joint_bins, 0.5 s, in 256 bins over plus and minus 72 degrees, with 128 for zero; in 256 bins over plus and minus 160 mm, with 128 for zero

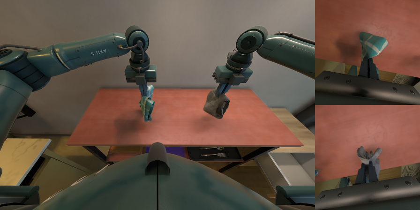R joints 94 56 -85 102 94 -97 47, 459 -274 963, 0 0 -100, -1 -100 0, 8. L joints 93 24 -84 93 -86 96 -110, 462 59 962, 0 -1 -100, 0 -100 1, 3. Torso joints 339. Base. Head 0 47. Camera 109 0 1267, 68 0 -73, 0 -100 0

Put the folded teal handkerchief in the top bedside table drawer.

128 128 128 128 128 128 128 15 128 128 128 128 128 128 128 10 128 123 108 128 128 128
